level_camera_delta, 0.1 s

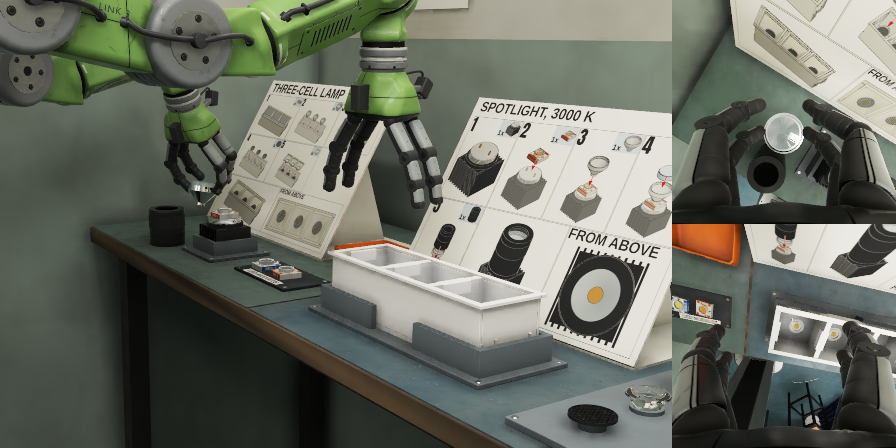R 60 185 1171, 1 100 5, 73 3 -68, 126, tips 18 -74 147, 18 74 147, -18 74 147, -18 -74 147. L -223 246 1612, 19 91 38, 89 0 -45, 40, tips 19 28 147, 18 -28 146, -18 -30 147, -18 30 147. Camera 346, 0 20 98, 100 -1 0

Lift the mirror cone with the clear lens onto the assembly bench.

R500500500 L493522516514502494501t500500500i500500500m500516496r500484496
